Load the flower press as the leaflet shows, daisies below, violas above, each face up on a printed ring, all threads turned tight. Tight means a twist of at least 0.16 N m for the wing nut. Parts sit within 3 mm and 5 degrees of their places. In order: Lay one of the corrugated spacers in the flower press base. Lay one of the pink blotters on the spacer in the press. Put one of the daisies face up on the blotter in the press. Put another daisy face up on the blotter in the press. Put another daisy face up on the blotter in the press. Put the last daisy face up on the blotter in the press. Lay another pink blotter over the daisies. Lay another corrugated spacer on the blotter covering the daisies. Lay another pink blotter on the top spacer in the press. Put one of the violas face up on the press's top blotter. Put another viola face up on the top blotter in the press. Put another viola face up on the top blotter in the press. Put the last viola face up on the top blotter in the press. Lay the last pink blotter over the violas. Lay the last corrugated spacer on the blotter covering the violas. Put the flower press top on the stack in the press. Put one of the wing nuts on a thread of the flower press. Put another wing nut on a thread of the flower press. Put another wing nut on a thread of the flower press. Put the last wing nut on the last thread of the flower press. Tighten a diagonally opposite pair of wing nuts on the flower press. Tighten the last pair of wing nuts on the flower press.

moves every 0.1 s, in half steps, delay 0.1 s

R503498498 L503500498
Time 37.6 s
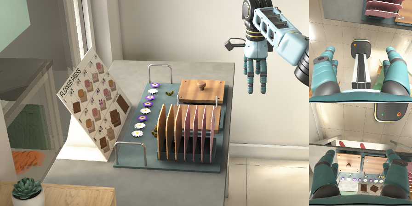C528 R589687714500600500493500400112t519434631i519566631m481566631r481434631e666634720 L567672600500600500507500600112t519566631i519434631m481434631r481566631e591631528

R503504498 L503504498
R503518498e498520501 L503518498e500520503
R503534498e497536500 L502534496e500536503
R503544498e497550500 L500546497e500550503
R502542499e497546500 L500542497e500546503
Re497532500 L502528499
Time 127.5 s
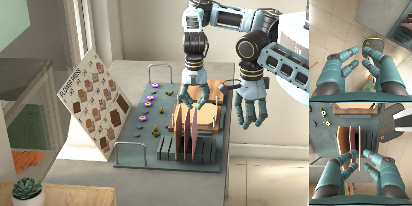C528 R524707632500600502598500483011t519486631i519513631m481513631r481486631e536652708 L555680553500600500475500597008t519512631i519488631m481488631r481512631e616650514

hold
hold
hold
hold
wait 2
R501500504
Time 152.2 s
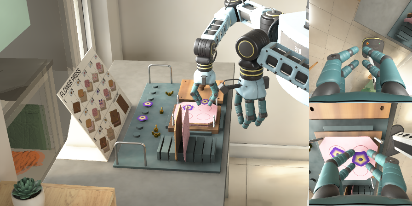C528 R539738696500600500598500482026t519480632i519522632m481521631r481479631e579667759 L555680553500600500475500597008t519512631i519488631m481488631r481512631e616650514

R502516499
R502530499
R503532500
R501524502t499502499m500497499
Rt500501500i500499500m500499500r500501500
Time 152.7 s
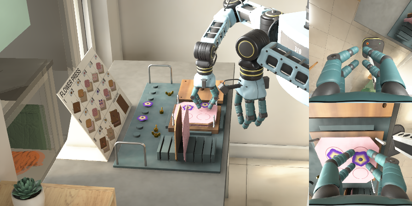C528 R539742695500600500598500482026t519480632i519522632m481521631r481479631e578667758 L555680553500600500475500597008t519512631i519488631m481488631r481512631e616650514

Rt500499500i500501500m500501500r500499500
Rt500497500i500503500m500503500r500497500
Rt500495500i500505500m500505500r500495500
hold
Ri500501500m500502500r500498500
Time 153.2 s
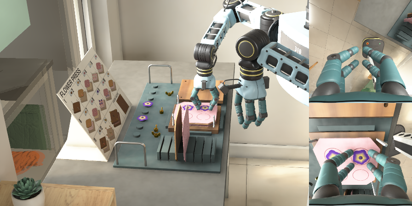C528 R539743696500600500598500482033t519476632i519525632m481525632r481476631e578668758 L555680553500600500475500597008t519512631i519488631m481488631r481512631e616650514

hold
hold
Rt499500499
Rt499501499i500499499m500499499
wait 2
R503472500
R497444502t500495500i500505500m500505500r500496500
R466424518
R428424537
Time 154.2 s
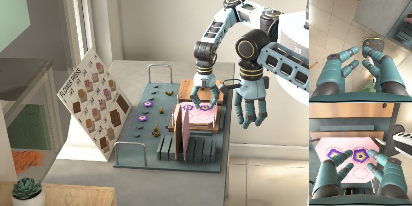C528 R539740696500600500598500482035t518474631i519526631m481526631r481474631e579667759 L555680553500600500475500597008t519512631i519488631m481488631r481512631e616650514

R390446556
R364468568
R352486577r500499500
R346494579
R345496580
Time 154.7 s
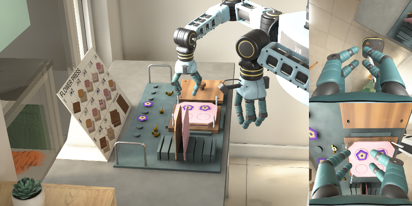C528 R519730706501600500598499482043t518470631i519530631m481529631r481471631e575666757 L555680553500600500475500597008t519512631i519488631m481488631r481512631e616650514

R348502581e421492455
R357518576e417498447
R371536568e419502443
R411556548
R448564527
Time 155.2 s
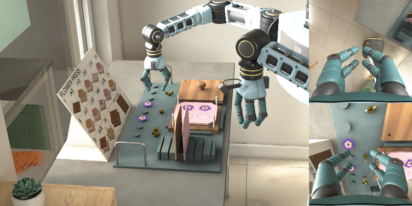C528 R490732721502600499598498482043t518470631i519530631m481530631r481470631e560665748 L555680553500600500475500597008t519512631i519488631m481488631r481512631e616650514

R481552512
hold
hold
hold
hold
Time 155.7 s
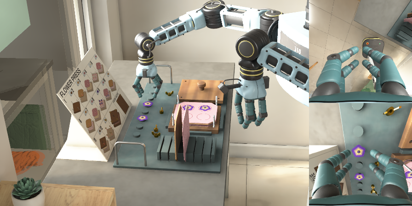C528 R483741724500600500598500482043t518470631i519530631m481530631r481470631e555667744 L555680554500600500475500597008t519512631i519488631m481488631r481512631e616650514

hold
hold
R498518501
R496538501
R494554502
R493556500
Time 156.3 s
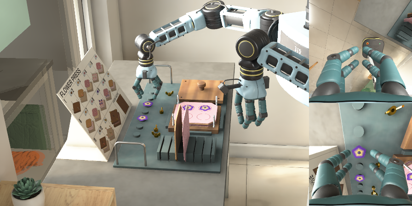C528 R483744724500600500598500482043t518470631i519530631m481530631r481470631e555668744 L555680554500600500475500597008t519512631i519488631m481488631r481512631e616650514

R497546500
R500530500
hold
hold
hold
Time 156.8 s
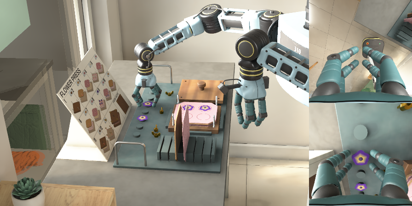C528 R482752724500600500598500482043t518470631i519530631m481530631r481470631e552671741 L555680554500600500475500597008t519512631i519488631m481488631r481512631e616650514

Rt500505500i500495500m500496500r500505500
hold
Rt500505500m500496500r500505500
Rt500505500i500495500m500496500r500506500
Rt500505500i500495500m500496500r500506500
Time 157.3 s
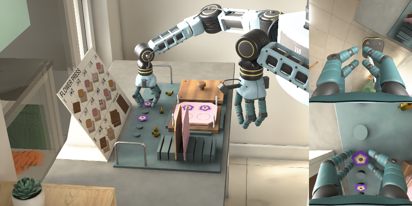C528 R482752724500600500598500482034t518475631i519525631m481526631r481475631e553671741 L555680553500600500475500597008t519512631i519488631m481488631r481512631e616650514

Rt500505500m500496500r500506500
Rt500505500i500496500m500496500r500506500
Rt501500500i500501500m500496500r500501499
Rt500501499i500496499m500497499r500504498
hold
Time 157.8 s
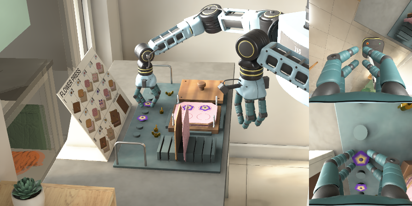C528 R482752724500600500598500482027t519480631i519523631m481522631r481479631e553671741 L555680553500600500475500597008t519512631i519488631m481488631r481512631e616650514

Rm500498499r500504499
hold
hold
R502470499
R503440498
R514402489
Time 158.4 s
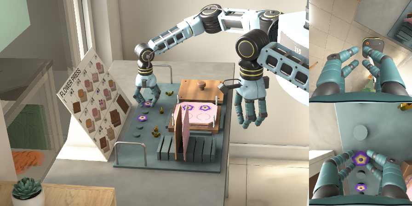C528 R482752724500600500598500482026t518480630i519522631m481523631r481480631e553671742 L555680554500600500475500597008t519512631i519488631m481488631r481512631e616650514

R532382476
R564398449
R595428423
R617462403
R630480394
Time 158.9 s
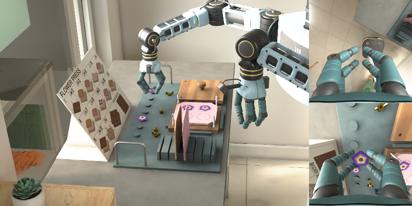C528 R489734718499600500598501482026t518480630i519522631m481523631r481480631e560666748 L555680554500600500475500597008t519512631i519488631m481488631r481512631e616650514

R635490390
R637494389
R637494389e508496507
R637496389e493496498
R633502391e479496489
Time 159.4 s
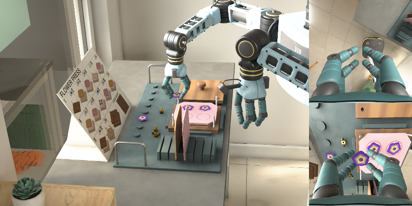C528 R514731697498600501598502482026t518480630i519522631m481523631r481480631e566666753 L555680553500600500475500597008t519512631i519488631m481488631r481512631e616650514

R625514400e470500480
R594534426
R557550456
R528544481
R512528493
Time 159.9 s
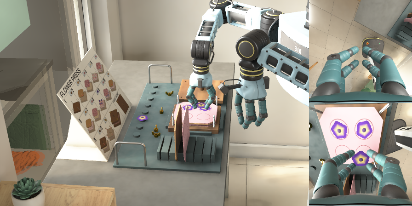C528 R535735680499600501598501482026t518480630i519522631m481523631r481480631e562666750 L555680553500600500475500597008t519512631i519488631m481488631r481512631e616650514

hold
hold
hold
hold
R501516502
R501530502
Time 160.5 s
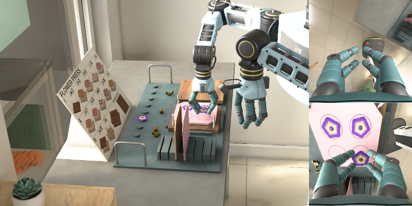C528 R536738679500600500598500482026t518480630i519522631m481523631r481480631e561667749 L555680553500600500475500597008t519512631i519488631m481488631r481512631e616650514

R501532502
R503524500t500501500i500497499r500502499
R503512500i500499500m500499500r500501500
Rt500499500i500501500m500501500r500499500
Rt500497500i500504500m500504500r500497500
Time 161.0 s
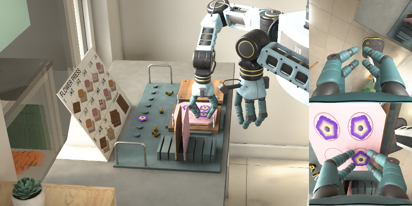C528 R536743679500600500598500482026t518480631i519522631m481523631r481479631e561668749 L555680553500600500475500597008t519512631i519488631m481488631r481512631e616650514

Rt500495500i500505500m500505500r500496500
hold
Ri500502500m500501500r500496500
Rt500498500
hold
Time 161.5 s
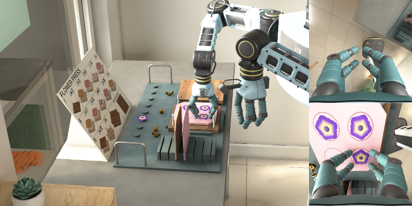C528 R536743679500600500598500482036t518475631i519527631m481527631r481475631e561668749 L555680553500600500475500597008t519512631i519488631m481488631r481512631e616650514

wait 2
R503472500
R497446502t500497500i500503500m500503500r500497500
R466426511
R426426521i500503500r500497500
R386444531
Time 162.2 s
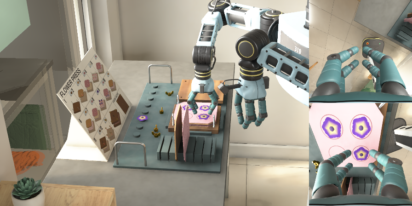C528 R535737679500600500598500482041t518471631i519528631m481528631r481472631e562667750 L555680553500600500475500597008t519512631i519488631m481488631r481512631e616650514

R359468539
R344486543e459488466 Le500500500
R338494545
R337496546
R338502545
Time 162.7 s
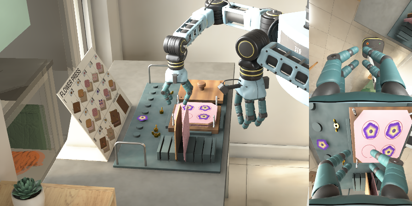C528 R509730686501600500598499482043t518471631i519530631m481529631r481470631e556664745 L555680553500600500475500597008t519512631i519488631m481488631r481512631e616650514

R349518542
R366540539
R408558527
R448568517
R480552507
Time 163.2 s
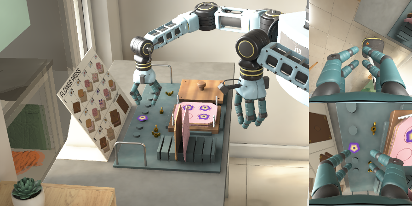C528 R480734694502600499598498482043t518471631i519530631m481529631r481470631e545666733 L555680553500600500475500597008t519512631i519488631m481488631r481512631e616650514

R497532502
hold
R503504500
hold
hold
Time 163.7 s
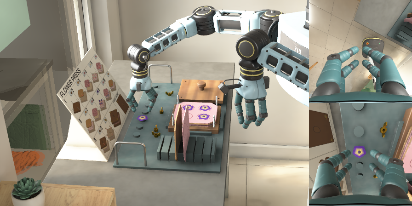C528 R478741695500600500598500482043t518471631i519530631m481529631r481470631e544669731 L555680553500600500475500597008t519512631i519488631m481488631r481512631e616650514

hold
R500520500
R498540501
R496556501
R496558501
R498546501
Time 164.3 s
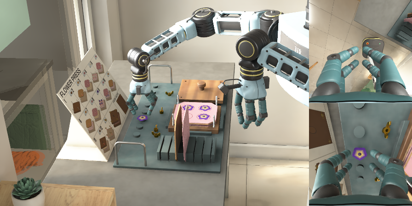C528 R477746695500600500598500482043t518471631i519530631m481529631r481470631e543671729 L555680553500600500475500597008t519512631i519488631m481488631r481512631e616650514

R501530502
R501514502
hold
hold
Rt500504500i500495500m500495500r500505500
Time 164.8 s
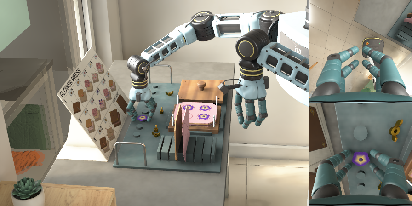C528 R477752695500600500598500482043t518471631i519530631m481529631r481470631e542673728 L555680553500600500475500597008t519512631i519488631m481488631r481512631e616650514

hold
Rt500504500i500495500r500505500
Rt500504500i500495500m500496500r500505500
Rt500504500i500495500m500496500r500505500
Rt500504500i500495500m500496500r500505500
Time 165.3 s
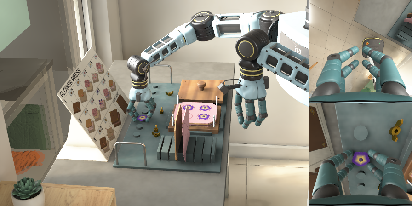C528 R477752695500600500598500482032t518476631i519524631m481524631r481476631e542673728 L555680553500600500475500597008t519512631i519488631m481488631r481512631e616650514

Rt500504500i500495500m500496500r500505500
Rt500499500i500499500m500499500r500501500
Rt500501500i500496499m500497499r500504499
hold
hold
R503470500i500497499
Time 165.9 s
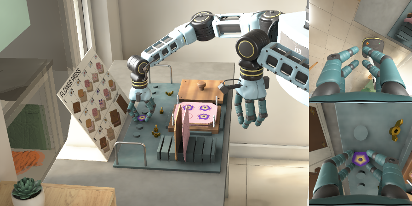C528 R477752695500600500598500482027t519478631i519521631m481522631r481478631e542673728 L555680553500600500475500597008t519512631i519488631m481488631r481512631e616650514

R504438499
R518400494e513454528
R540382487
R582398476
R619428465
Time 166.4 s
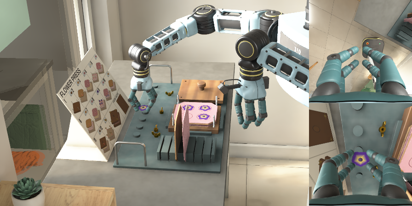C528 R479738694499600500598501482027t519478631i519521631m481522631r481478631e544668731 L555680553500600500475500597008t519512631i519488631m481488631r481512631e616650514

R649460458
R662480452
R664494451
R656510454
R617532466
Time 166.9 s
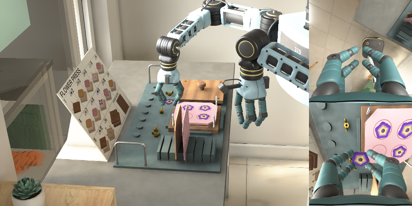C528 R507731686498600500598502482027t519478631i519521631m481522631r481478631e555665744 L555680553500600500475500597008t519512631i519488631m481488631r481512631e616650514

R573548480
R536544491
R515528496
hold
hold
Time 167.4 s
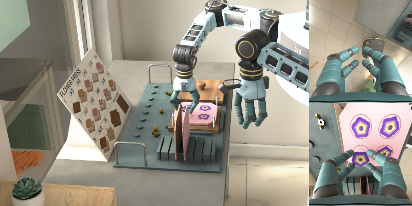C528 R519738682500600500598500482027t519478631i519521631m481522631r481478631e558667746 L555680553500600500475500597008t519512631i519488631m481488631r481512631e616650514

hold
hold
R501514502e494496495
R501528502
R501532502
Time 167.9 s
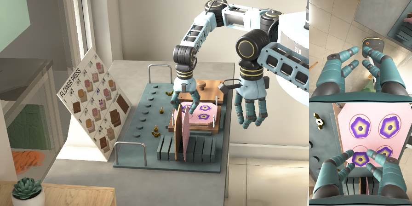C528 R519739682500600500598500482027t519478631i519521631m481522631r481478631e557667746 L555680553500600500475500597008t519512631i519488631m481488631r481512631e616650514

R501524502i500498499m500499500r500503499
Rt500501500i500499500r500501500
Rt500499500i500501500m500501500r500499500
Rt500496500i500503500m500503500r500497500
Rt500495500i500504500m500504500r500496500
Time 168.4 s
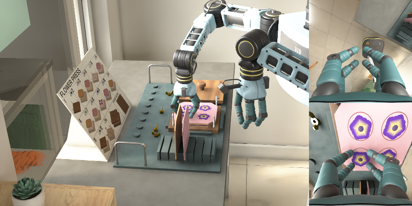C528 R519743682500600500598500482029t519477631i519522631m481523631r481477632e557667746 L555680553500600500475500597008t519512631i519488631m481488631r481512631e616650514

hold
Ri500503500r500497500
hold
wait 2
R502468499
R504434495t500506500i500494500m500494500r500507499
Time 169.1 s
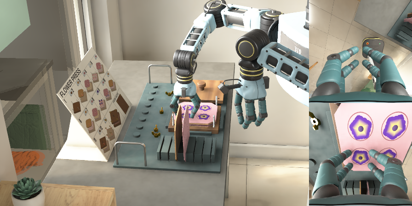C528 R519743682500600500598500482038t519473631i519527631m481526631r481473632e557667746 L555680553500600500475500597008t519512631i519488631m481488631r481512631e616650514

R506390478t500512500i500488500m500488500r500513499
R512362456t500512500i500488500m500488500
R517348429t500503499i500495499m500495499r500505499
R519350405t500508497i500487496m500488496r500513496
R512372378t500503499i500496499m500497499r500503499e427444410
